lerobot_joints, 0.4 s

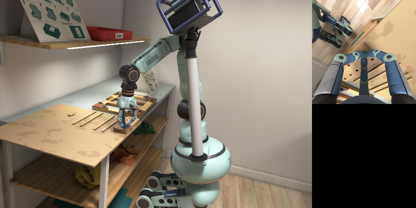R joints -46 -4 121 -12 55 38, 260 242 52, 0 0 -100, 97 24 0, 12, tips 0 -12 147, 15 9 146, -10 6 146. Torso joints 69. Base. Camera -142 1296 534, 23 -92 -31, -95 -27 12
{"j1.pos": -46.2, "j2.pos": -4.4, "j3.pos": 121.1, "j4.pos": -11.6, "j5.pos": 54.6, "j6.pos": 38.3, "grip.pos": 8, "thumb_x.pos": 0.0, "thumb_y.pos": -11.8, "thumb_z.pos": 146.5, "index_x.pos": 14.7, "index_y.pos": 9.1, "index_z.pos": 146.0, "middle_x.pos": -10.5, "middle_y.pos": 6.3, "middle_z.pos": 146.4, "t1.pos": 68.8, "forward.pos": 0.0, "left.pos": 0.0, "turn_left.pos": 0.0}

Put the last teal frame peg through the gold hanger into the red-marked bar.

{"j1.pos": -43.6, "j2.pos": -7.7, "j3.pos": 118.4, "j4.pos": -10.5, "j5.pos": 59.9, "j6.pos": 35.7, "grip.pos": 0, "thumb_x.pos": 0.0, "thumb_y.pos": -9.2, "thumb_z.pos": 145.0, "index_x.pos": 12.6, "index_y.pos": 7.3, "index_z.pos": 144.9, "middle_x.pos": -8.1, "middle_y.pos": 4.9, "middle_z.pos": 145.0, "t1.pos": 68.9, "forward.pos": 0.0, "left.pos": 0.1, "turn_left.pos": 0.0}
